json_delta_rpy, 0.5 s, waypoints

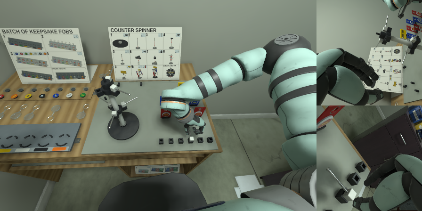R 300 -198 82, -20 4 -98, -19 -98 0, 14, tips 13 21 105, 13 58 106, 6 37 62. L 332 365 311, 56 -20 -80, -30 85 -43, 14, tips 12 -26 105, 20 -53 106, 6 -53 105. Base. Head -10 48. Camera 109 -13 551, 60 -12 -79, -18 -98 2

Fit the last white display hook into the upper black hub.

{"right": {"position": {"x": -6.6, "y": -2.9, "z": -38.0}, "rotation": {"roll": 0.0, "pitch": 0.3, "yaw": 2.2}, "grip": 0.17, "thumb": {"thumb_x": 0.3, "thumb_y": -0.2, "thumb_z": 0.0}, "index": {"index_x": 0.1, "index_y": 0.5, "index_z": 0.0}, "middle": {"middle_x": 0.0, "middle_y": 0.1, "middle_z": 0.0}}, "left": {"position": {"x": 0.2, "y": -0.6, "z": -0.4}, "grip": 0.19, "thumb": {"thumb_x": 0.0, "thumb_y": 0.4, "thumb_z": 0.3}, "index": {"index_x": 0.0, "index_y": -0.2, "index_z": 0.0}, "middle": {"middle_x": 0.0, "middle_y": -0.2, "middle_z": 0.1}}, "base": {"forward": -0.1, "left": -0.7, "turn_left": 0.0}}
